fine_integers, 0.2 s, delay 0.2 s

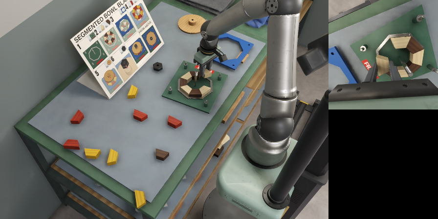R 408 -214 78, 1 0 -100, 26 97 0, 29. Camera -18 739 1162, 34 -50 -80, -84 -55 -1
40838,-21436,7833,4031,31067,-9,2871

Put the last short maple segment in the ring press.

40777,-21375,6479,4045,31191,7,1771
